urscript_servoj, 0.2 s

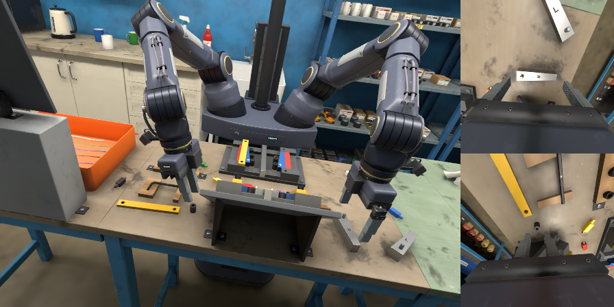R joints 14 54 29 71 -32 59 -59, 604 -147 61, 6 28 -96, -98 21 0, 28. L joints 9 51 14 67 -33 67 -69, 601 244 70, 0 0 -100, 99 12 0, 110. Torso joints 580. Base. Camera 1085 -26 487, -85 -6 -52, -14 99 10
servoj([0.2523, 0.9508, 0.4983, 1.2337, -0.5574, 1.0335, -1.0373]) # right
rq_move(191) # right
servoj([0.1601, 0.8891, 0.2381, 1.1625, -0.5820, 1.1681, -1.2071]) # left
rq_move(0) # left
set_torso([0.580])
set_base([0.000, 0.000, 0.0000])

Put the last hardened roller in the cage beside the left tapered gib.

servoj([0.2530, 0.9620, 0.4938, 1.2358, -0.5615, 1.0204, -1.0366]) # right
set_base([0.000, 0.000, -0.0001])
